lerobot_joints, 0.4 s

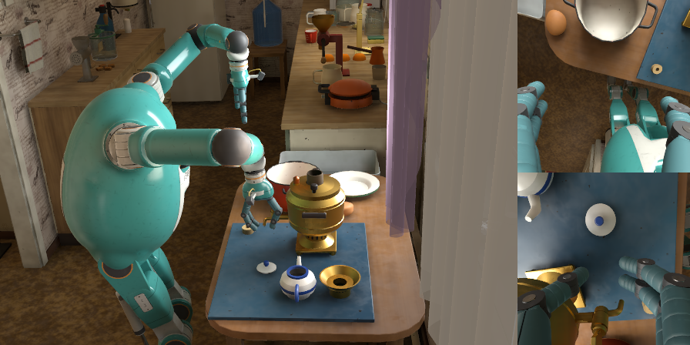R joints 101 67 -101 130 -101 66 106, 364 -186 137, 9 -3 -100, -93 35 -10, 34, tips 0 -26 145, 12 25 146, -12 25 146. L joints 107 79 -68 124 -65 95 -19, 348 205 351, 1 0 -100, 0 -100 0, 126, tips 0 75 145, 12 -74 147, -12 -74 147. Torso joints 474. Camera 232 -1825 1085, 7 90 -43, 99 -10 -6
{"right_j1.pos": 100.7, "right_j2.pos": 67.0, "right_j3.pos": -100.9, "right_j4.pos": 129.9, "right_j5.pos": -100.5, "right_j6.pos": 66.0, "right_j7.pos": 105.9, "right_grip.pos": 27, "right_thumb_x.pos": 0.0, "right_thumb_y.pos": -25.9, "right_thumb_z.pos": 145.5, "right_index_x.pos": 11.5, "right_index_y.pos": 25.3, "right_index_z.pos": 146.4, "right_middle_x.pos": -11.5, "right_middle_y.pos": 24.5, "right_middle_z.pos": 146.1, "left_j1.pos": 106.8, "left_j2.pos": 79.1, "left_j3.pos": -68.1, "left_j4.pos": 124.4, "left_j5.pos": -65.2, "left_j6.pos": 94.6, "left_j7.pos": -18.7, "left_grip.pos": 100, "left_thumb_x.pos": 0.0, "left_thumb_y.pos": 75.1, "left_thumb_z.pos": 145.4, "left_index_x.pos": 11.5, "left_index_y.pos": -74.0, "left_index_z.pos": 146.6, "left_middle_x.pos": -11.5, "left_middle_y.pos": -74.1, "left_middle_z.pos": 146.5, "t1.pos": 474.0}

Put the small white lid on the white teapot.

{"right_j1.pos": 93.2, "right_j2.pos": 71.6, "right_j3.pos": -104.5, "right_j4.pos": 124.1, "right_j5.pos": -100.1, "right_j6.pos": 59.5, "right_j7.pos": 96.6, "right_grip.pos": 27, "right_thumb_x.pos": 0.0, "right_thumb_y.pos": -26.0, "right_thumb_z.pos": 145.4, "right_index_x.pos": 11.5, "right_index_y.pos": 25.4, "right_index_z.pos": 146.3, "right_middle_x.pos": -11.5, "right_middle_y.pos": 24.6, "right_middle_z.pos": 146.0, "left_j1.pos": 107.0, "left_j2.pos": 79.3, "left_j3.pos": -67.9, "left_j4.pos": 124.5, "left_j5.pos": -65.1, "left_j6.pos": 94.8, "left_j7.pos": -18.7, "left_grip.pos": 100, "left_thumb_x.pos": 0.0, "left_thumb_y.pos": 75.1, "left_thumb_z.pos": 145.4, "left_index_x.pos": 11.5, "left_index_y.pos": -74.0, "left_index_z.pos": 146.6, "left_middle_x.pos": -11.5, "left_middle_y.pos": -74.1, "left_middle_z.pos": 146.5, "t1.pos": 473.2}
